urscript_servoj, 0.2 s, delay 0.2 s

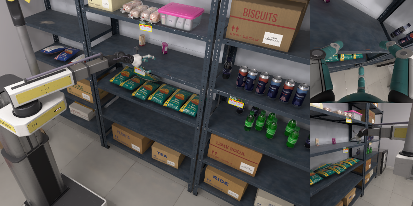R joints -72 81 120 -29 -29 116, 367 798 1340, 49 76 -42, 86 -50 10, 97, tips 0 -57 147, 49 28 146, -49 28 146. Torso joints 963. Camera 1308 -605 2312, -42 66 -62, 84 54 0
servoj([-1.2589, 0.081, 0.120, -0.5071, -0.4998, 2.0270])
rq_move(81)
set_thumb([0.000, -0.057, 0.147])
set_index([0.049, 0.028, 0.146])
set_middle([-0.049, 0.028, 0.146])
set_torso([0.963])

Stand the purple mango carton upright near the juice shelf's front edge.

servoj([-1.3663, 0.120, 0.158, -0.6088, -0.5420, 2.2536])
set_torso([0.961])
